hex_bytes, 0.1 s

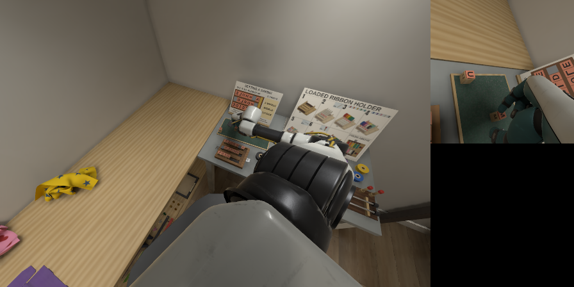R 126 665 575, 7 100 3, -40 0 92, 14, tips 15 27 124, 16 67 126, 6 44 74, -10 40 66, -21 39 60. Base. Head -44 55. Camera 737, 0 82 57, 100 0 0

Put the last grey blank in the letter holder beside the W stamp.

77C814845823847956DC0800800800800800800800800800800800800800800800800800800800800
